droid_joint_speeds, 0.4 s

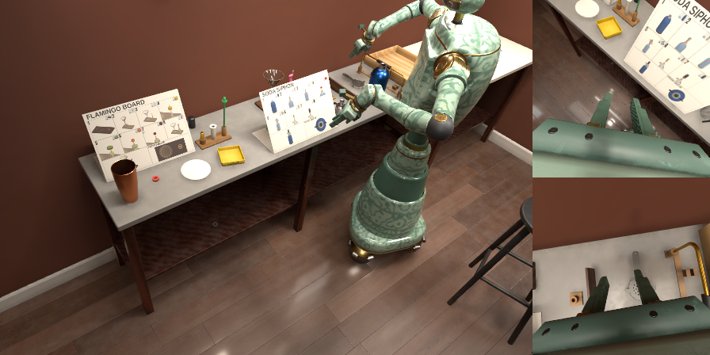R joints 37 84 -62 117 64 -74 -76, 387 -477 195, 37 -27 -89, -59 -81 0, 45. L joints 28 81 -38 128 73 -67 -121, 430 348 287, 57 -11 -82, -18 -98 1, 34. Torso joints 473. Base. Camera 453 1778 1289, 12 -71 -69, -97 -23 6

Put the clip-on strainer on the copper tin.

[-0.29, -0.20, -0.16, -0.45, -0.46, 0.47, 0.07, 0.59, 0.00, 0.00, 0.00, 0.00, 0.00, 0.00, 0.00, 0.69, 0.000, 0.000, 0.000, 0.000]
